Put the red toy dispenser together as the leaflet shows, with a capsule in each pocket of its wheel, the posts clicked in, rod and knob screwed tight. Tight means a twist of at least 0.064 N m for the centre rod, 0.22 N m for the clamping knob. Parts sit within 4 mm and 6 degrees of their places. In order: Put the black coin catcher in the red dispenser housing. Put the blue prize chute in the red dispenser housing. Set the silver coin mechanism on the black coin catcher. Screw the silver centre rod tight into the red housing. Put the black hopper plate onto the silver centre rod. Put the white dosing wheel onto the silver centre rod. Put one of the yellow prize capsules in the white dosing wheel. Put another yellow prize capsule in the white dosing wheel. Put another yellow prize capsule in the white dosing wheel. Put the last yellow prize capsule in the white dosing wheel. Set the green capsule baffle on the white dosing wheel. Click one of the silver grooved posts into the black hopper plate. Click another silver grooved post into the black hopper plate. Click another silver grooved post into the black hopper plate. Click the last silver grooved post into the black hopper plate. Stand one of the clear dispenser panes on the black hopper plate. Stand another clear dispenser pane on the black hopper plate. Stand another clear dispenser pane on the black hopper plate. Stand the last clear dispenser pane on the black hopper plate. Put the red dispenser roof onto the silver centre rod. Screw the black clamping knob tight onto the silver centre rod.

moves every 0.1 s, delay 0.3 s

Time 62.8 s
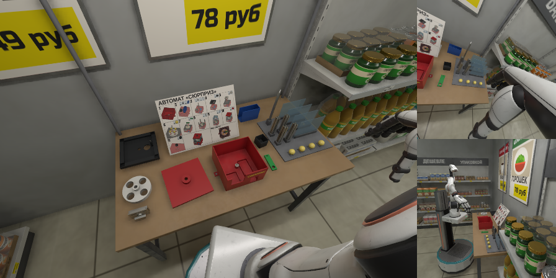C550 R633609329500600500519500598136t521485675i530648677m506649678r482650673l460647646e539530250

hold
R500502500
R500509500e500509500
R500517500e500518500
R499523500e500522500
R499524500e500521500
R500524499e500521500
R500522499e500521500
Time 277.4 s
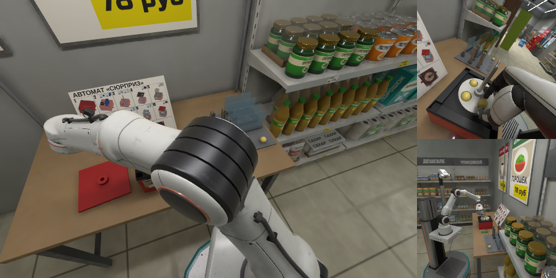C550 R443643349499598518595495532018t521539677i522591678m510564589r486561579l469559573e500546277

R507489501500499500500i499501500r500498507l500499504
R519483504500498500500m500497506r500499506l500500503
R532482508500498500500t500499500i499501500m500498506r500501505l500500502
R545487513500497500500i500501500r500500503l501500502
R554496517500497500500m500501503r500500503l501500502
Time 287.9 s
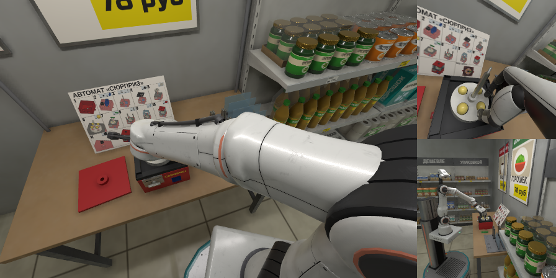C550 R457639355484598508520495598022t521536677i522597679m509561605r486557594l470555585e537530259

Rt500470503i499532502
Rt500457499i500538499
Rt501465497i501532495
Rt500478496i501519496
Rt500491498
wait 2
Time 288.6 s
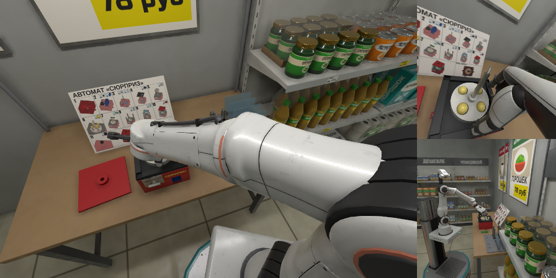C550 R457639355484598509520495598092t521490677i521643677m509561605r486557594l470555585e537530259

hold
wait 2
R503496500t500509501i500488502
R505492501t500515501i500483502
R509487503t500515501i500484501
R512484505t500512500i500488500
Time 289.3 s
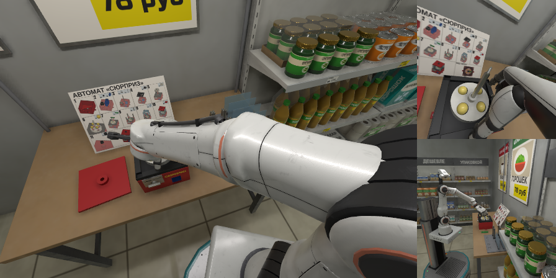C550 R457639355484598508519495598098t521485675i521648676m509561605r486557594l470555585e537530258

R514482506t500513500i500488500
R515482507t500513500i500488500
R516483507t500512500i500488497
R518484508t500510499i499488490
R519485508500497500500t500509494i500493491
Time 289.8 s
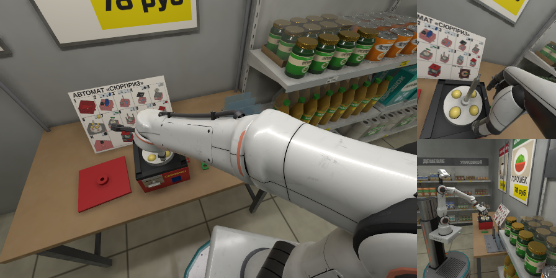C550 R462632358484598509520495598061t521509677i522621678m509561605r486557594l470555585e543530254

R520487509500494499500t500510486i500496491
R520490509500491499500t501505494i500499500
R521493509500487499500t500499506i501496500m500500497r500500497l500501498
R521497509500485499500t502506501i502490493m500500501r500500501l500501500
R519500509500484499500t502509485i501496492m500500501r500500501l500500501
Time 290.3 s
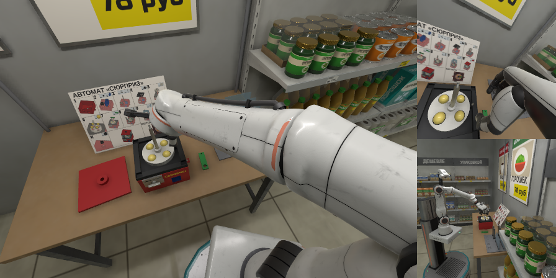C550 R472624363484598507513495599036t522527667i521606666m509561605r486557594l470555585e547530249

R516504508501484499500t499502488i499504497
R514507507501485499500t498494497i499506502
R513510505501486499500t498495502
R512512504501486499500
R510513504500486499500
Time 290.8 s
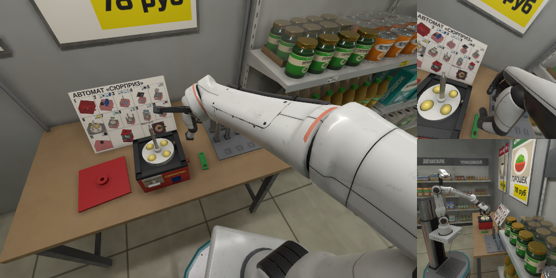C550 R481624367485599502484495599029t523532660i522603661m509561605r486557594l470556585e547530247

R508514504501485499500
R507516503501484499500
R507518502501484499500
R506519503501483499500
R506521503501481499500
